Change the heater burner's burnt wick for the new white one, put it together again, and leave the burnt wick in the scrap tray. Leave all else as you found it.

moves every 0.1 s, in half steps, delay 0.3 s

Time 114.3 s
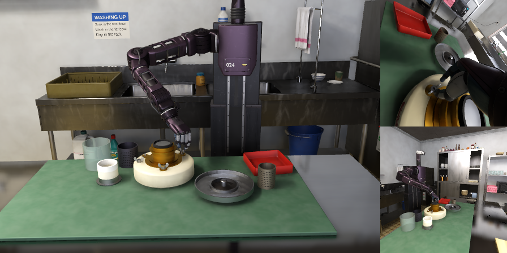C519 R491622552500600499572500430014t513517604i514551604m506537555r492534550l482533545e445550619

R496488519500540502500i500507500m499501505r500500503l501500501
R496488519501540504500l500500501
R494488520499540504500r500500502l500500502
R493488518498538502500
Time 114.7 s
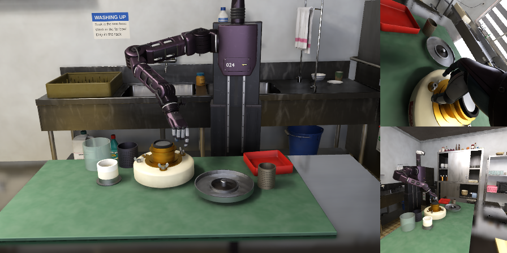C519 R489619556498600499550500413035t513506604i512571605m505536560r492534553l482533548e442549625

R493490518498538502500
R496490519498538502500l500500501
R496490519499538504500e498500502
R495496517499534504500
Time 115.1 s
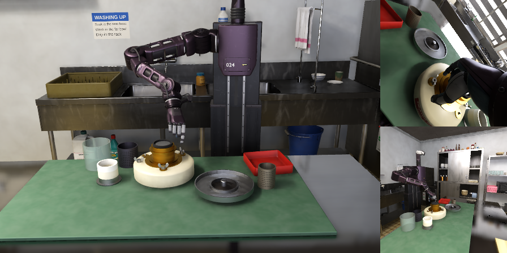C519 R487617560495600499524501403037t513505604i513573605m505537562r492534555l482533549e440550629

R498508511500524502500
R502516508500514500500
R501510504500506500500
hold
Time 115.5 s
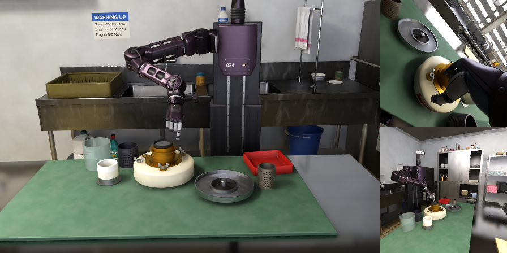C519 R485616564493600500499500400037t513505604i513573605m505537562r492534556l482533550e440551630

hold
hold
R508508490
R515518481
R514528479
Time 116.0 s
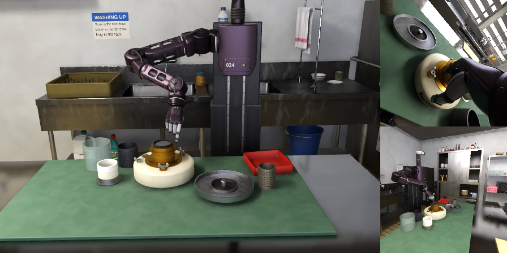C519 R485618564493600500494500400037t513505604i513573605m505537562r492534556l482533550e441552630

R511532484
R509532492
R506528497
R511516496
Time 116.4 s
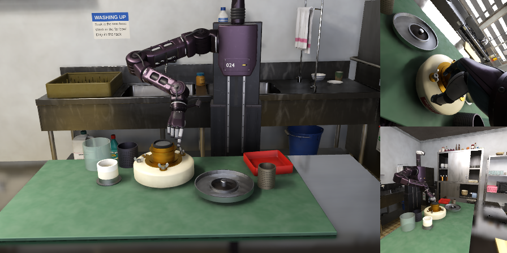C519 R487622561493600500494500400037t513505604i513573605m505537562r492534556l482533550e442555626

R519506494500502500500
R526500497
R529498504
R532498516
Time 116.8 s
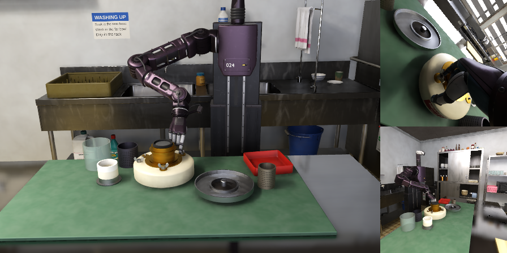C519 R489627560493600500494500400037t513505604i513573605m505537562r492534556l482533550e444558624

R527498525
R514498532
R500498533i501496501
R485498529i501495501e486484521
